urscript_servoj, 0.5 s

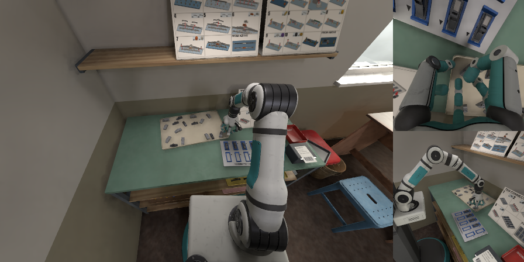R joints 4 40 93 1 49 -63, 633 -34 69, -3 1 -100, 51 86 -1, 33, tips 0 -24 146, 25 -8 108, 14 20 147, -15 20 146, -25 -9 108. Torso joints 652. Base. Camera 20 187 794, 64 1 -77, 1 -100 0
servoj([0.0647, 0.6934, 1.6178, 0.0141, 0.8612, -1.1054])
rq_move(202)
set_thumb([0.000, -0.024, 0.146])
set_index([0.025, -0.008, 0.108])
set_middle([0.014, 0.020, 0.147])
set_ring([-0.015, 0.020, 0.146])
set_little([-0.025, -0.009, 0.108])
set_torso([0.652])
set_base([0.000, 0.000, 0.0000])

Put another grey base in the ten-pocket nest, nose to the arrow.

servoj([-0.1300, 0.8481, 1.3383, 0.0098, 0.9667, -0.4681])
set_thumb([0.000, -0.025, 0.146])
set_little([-0.026, -0.008, 0.109])
set_base([0.000, 0.000, 0.0001])
